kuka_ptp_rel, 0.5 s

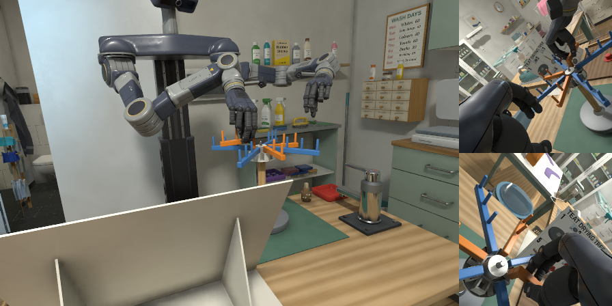R joints -17 62 -54 78 9 -105 60, 505 107 270, 5 -12 -99, 100 0 6, 7, tips 15 35 124, 24 57 125, 6 57 125, -10 42 56, -22 41 51. L joints 94 84 -86 88 135 -65 -67, 444 376 322, 22 -27 -94, -60 72 -35, 40, tips 15 -19 125, 24 -74 125, 6 -74 125, -10 -40 66, -21 -39 59. Torso joints 711. Base. Camera 1178 -178 402, -92 32 -23, 34 94 -5

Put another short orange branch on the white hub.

R: PTP_REL {A1 0.24, A2 -0.55, A3 -0.56, A4 -0.35, A5 0.14, A6 0.99, A7 -1.39}
R: GRIP(0.0)
R: SET_thumb({thumb_x -1.3, thumb_y -0.9, thumb_z 0.8})
R: SET_ring({ring_x -0.3, ring_y 1.1, ring_z -1.1})
L: GRIP(39.3)
